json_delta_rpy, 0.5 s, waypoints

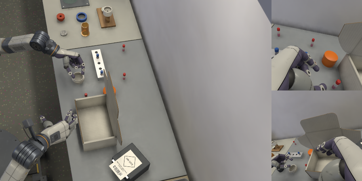R 460 -212 284, 3 85 -53, 100 -4 0, 96, tips 15 -10 124, 21 99 126, 4 104 126, -12 105 122, -28 103 103. L 576 82 101, 20 -75 -63, -97 -25 0, 18, tips 15 -24 124, 15 -69 125, 6 -44 74, -10 -40 66, -21 -39 60. Camera 488 -866 1503, 20 49 -85, 97 -25 8

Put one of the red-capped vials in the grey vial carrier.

{"right": {"position": {"x": -0.1, "y": 0.0, "z": 0.1}, "thumb": {"thumb_x": 0.1, "thumb_y": -0.2, "thumb_z": 0.3}, "index": {"index_x": 0.2, "index_y": 4.3, "index_z": -1.6}, "middle": {"middle_x": 0.0, "middle_y": 0.8, "middle_z": -0.2}, "ring": {"ring_x": -0.1, "ring_y": 0.0, "ring_z": 0.0}, "little": {"little_x": 0.0, "little_y": 0.2, "little_z": 0.3}}, "left": {"position": {"x": 19.5, "y": -76.3, "z": -51.2}, "rotation": {"roll": -0.2, "pitch": -0.3, "yaw": -1.0}, "thumb": {"thumb_x": 0.1, "thumb_y": -0.1, "thumb_z": 0.0}, "index": {"index_x": -0.1, "index_y": 0.3, "index_z": -0.5}, "middle": {"middle_x": -0.1, "middle_y": 0.3, "middle_z": 0.7}, "ring": {"ring_x": 0.0, "ring_y": 0.0, "ring_z": 0.2}, "little": {"little_x": 0.3, "little_y": 0.0, "little_z": 0.1}}}
